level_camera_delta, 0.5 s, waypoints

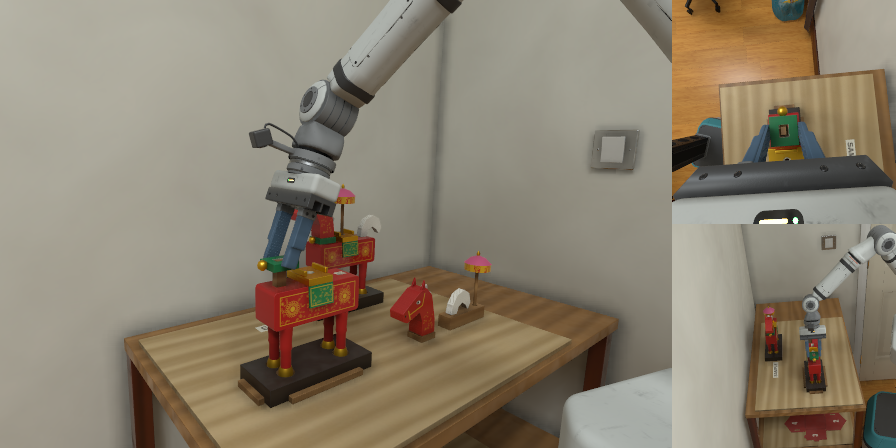R -75 151 590, -28 93 -23, -63 0 78, 39. Camera 1177, 0 17 99, 100 -2 0

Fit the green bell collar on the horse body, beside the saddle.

R500525499500500500498
